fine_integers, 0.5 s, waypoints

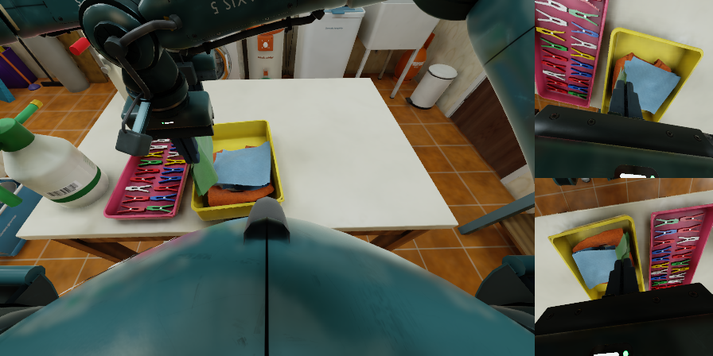R 350 141 1075, 7 3 -100, -13 99 2, 2. L 522 160 1058, -6 -2 -100, 12 -99 1, 2. Base. Head 0 55. Camera 101 0 1358, 57 0 -82, 0 -100 0
35038,14098,107535,-1942,30603,437,231,52213,16032,105822,31226,1867,-911,222,0,0,0,-18,9596

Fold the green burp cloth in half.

35190,13844,106218,-1928,30665,852,521,52482,15785,104255,31533,1972,-915,448,-1,-25,-1,-29,9591
